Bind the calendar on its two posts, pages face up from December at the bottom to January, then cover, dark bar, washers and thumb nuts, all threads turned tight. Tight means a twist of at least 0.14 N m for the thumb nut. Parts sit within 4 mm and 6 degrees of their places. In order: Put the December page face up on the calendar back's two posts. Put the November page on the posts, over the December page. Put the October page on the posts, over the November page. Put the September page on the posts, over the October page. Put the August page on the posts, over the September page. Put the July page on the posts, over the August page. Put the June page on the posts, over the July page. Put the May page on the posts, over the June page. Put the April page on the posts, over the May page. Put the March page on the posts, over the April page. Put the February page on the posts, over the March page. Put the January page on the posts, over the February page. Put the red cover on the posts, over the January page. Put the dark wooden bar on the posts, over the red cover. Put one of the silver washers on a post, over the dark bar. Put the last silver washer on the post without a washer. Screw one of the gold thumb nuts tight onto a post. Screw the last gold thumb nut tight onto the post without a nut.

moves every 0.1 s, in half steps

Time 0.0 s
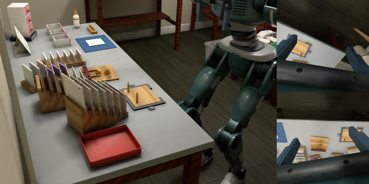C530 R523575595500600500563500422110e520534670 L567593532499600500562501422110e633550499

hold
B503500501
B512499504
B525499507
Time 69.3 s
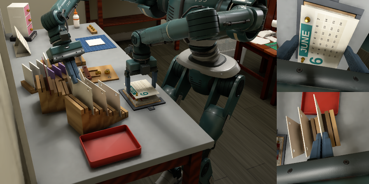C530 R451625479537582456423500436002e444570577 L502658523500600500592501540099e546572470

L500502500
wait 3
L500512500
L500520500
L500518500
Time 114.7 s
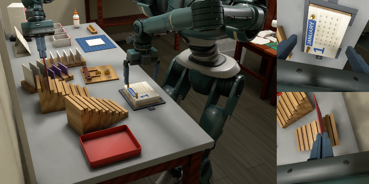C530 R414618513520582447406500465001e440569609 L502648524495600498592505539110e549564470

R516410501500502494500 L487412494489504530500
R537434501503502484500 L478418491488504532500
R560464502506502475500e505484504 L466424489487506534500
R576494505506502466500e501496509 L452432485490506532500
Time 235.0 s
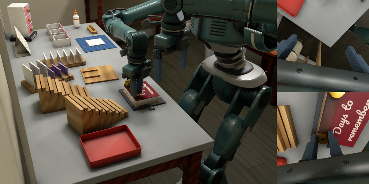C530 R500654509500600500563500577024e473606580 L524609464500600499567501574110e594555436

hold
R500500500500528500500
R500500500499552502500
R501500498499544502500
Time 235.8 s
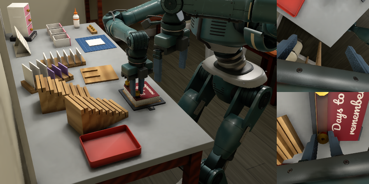C530 R500654509500600500581500559025e474607580 L524609463500600499567501574110e594555436

hold
R498500499500500500517
hold
hold
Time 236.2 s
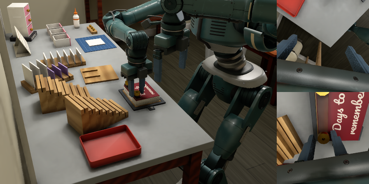C530 R500654509500600500581500559039e474607580 L524609463500600499567501574110e594555436

hold
R502498501
R500480500
R500456500500496500540
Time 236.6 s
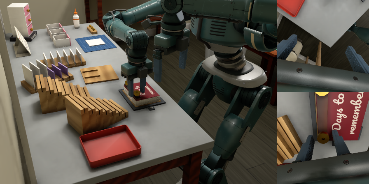C530 R500653509500600500581500559042e474607580 L524609463500600499567501574110e594555436

R501426498500484500540
R501404498500470500540e489436488
R501394498500462500540e486402491
R500394500500462500540e488386498
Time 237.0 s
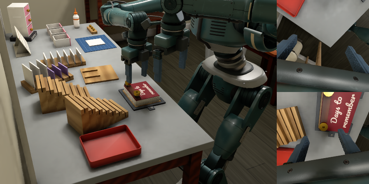C530 R500635509499600500569501573070e471594578 L524609463500600499567501574110e594555436

R500412500501468498540e499404497
R500432500501476498500e502428501
R500460500501484498500e504452501
R500478500500492500500e501472504
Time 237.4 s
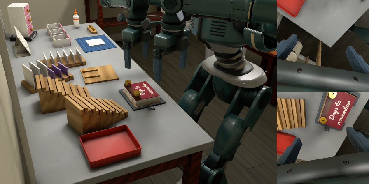C530 R500620509500600500555500584101e471577578 L524608463500600499567501574110e594555436

Re502488501
hold
hold
hold
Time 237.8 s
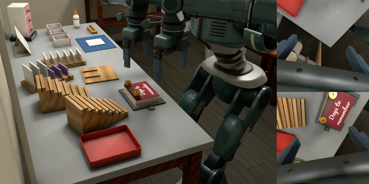C530 R500619509500600500553500585110e471576579 L524609463500600499567501574110e594555436

hold
hold
hold
hold
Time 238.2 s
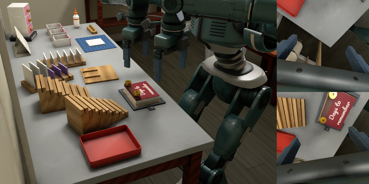C530 R500619509500600500553500585110e471576579 L524609463500600499567501574110e594555436

hold
hold
hold
hold
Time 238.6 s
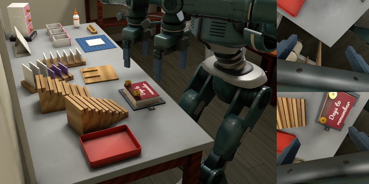C530 R500619509500600500553500585110e471576579 L524609463500600499567501574110e594555436

done
